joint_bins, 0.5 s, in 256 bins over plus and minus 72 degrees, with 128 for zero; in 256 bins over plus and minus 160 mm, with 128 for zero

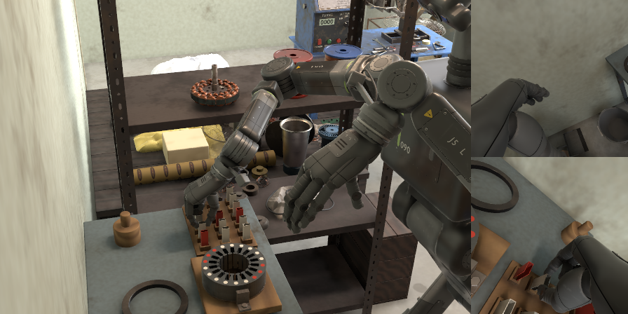R joints 61 61 -82 110 35 -60 69, 475 -283 57, 0 0 -100, 99 -10 0, 5, tips 15 32 124, 16 60 125, 6 44 72, -10 40 64, -21 39 57. L joints 105 56 -63 114 81 -102 54, 423 239 431, 0 0 -100, -100 0 0, 96, tips 15 12 123, 21 -106 124, 4 -106 125, -13 -107 122, -28 -104 102. Torso joints 354. Camera 806 901 964, -29 -81 -50, -94 34 0

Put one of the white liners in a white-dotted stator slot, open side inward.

137 133 133 135 142 121 118 0 128 128 128 128 128 128 128 128 124 128 128 124 128 129 125 128 128 128 128 128 128 128 255 128 128 128 128 128 128 128 128 128 128 128 128 128 128 128 128
